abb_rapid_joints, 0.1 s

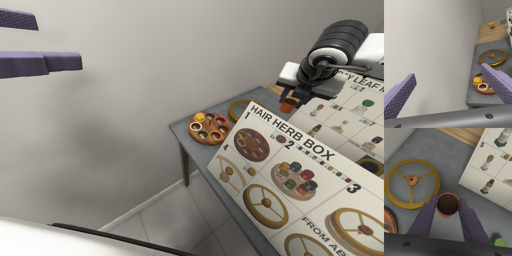R joints 103 42 -96 100 -116 87 85, 599 -255 224, 52 -26 -81, -44 -90 0, 42. L joints 25 60 49 144 -84 94 10, 360 294 449, 88 -38 -29, -45 -86 -25, 128. Torso joints 401. Base. Camera 148 14 519, 66 12 -74, 18 -98 0
T_ROB_R: MoveAbsJ [102.7,41.7,-96.0,100.4,-115.9,87.3,85.0], vmax, fine, tool0;
T_ROB_R: g_MoveTo 41.9;
T_ROB_L: MoveAbsJ [25.0,60.0,49.4,143.8,-83.9,93.8,10.2], vmax, fine, tool0;
T_ROB_L: g_MoveTo 128.0;
Set_torso [400.8];
Set_base [0.0,0.0,0.0];

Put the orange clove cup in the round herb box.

T_ROB_R: MoveAbsJ [104.0,27.5,-98.5,89.8,-113.7,90.8,94.8], vmax, fine, tool0;
T_ROB_R: g_MoveTo 32.2;
T_ROB_L: MoveAbsJ [25.0,59.7,49.6,143.7,-83.8,93.9,10.0], vmax, fine, tool0;
Set_base [-0.1,0.1,0.0];
